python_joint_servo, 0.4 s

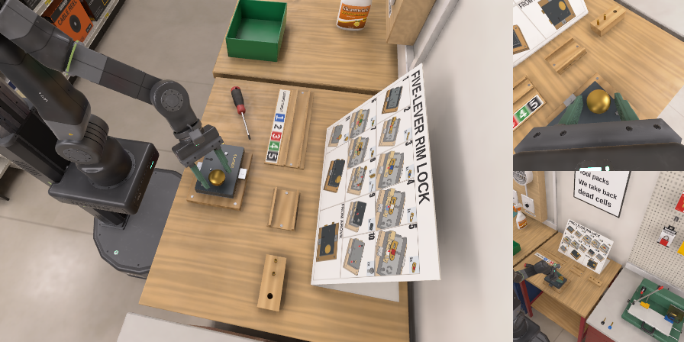R joints -10 12 115 -47 39 -96, 488 -71 980, 45 -38 -81, -65 -76 0, 59. Torso joints 367. Base. Camera 681 -398 1672, -12 46 -88, 98 18 -4
arm.servo_j([-0.179, 0.204, 2.009, -0.817, 0.672, -1.667])
arm.gripper.move(0.059)
torso.move(0.367)
base.move(0.000, 0.000, 0.000)

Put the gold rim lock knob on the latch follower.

arm.servo_j([-0.188, 0.179, 1.981, -0.773, 0.714, -1.717])
arm.gripper.move(0.060)
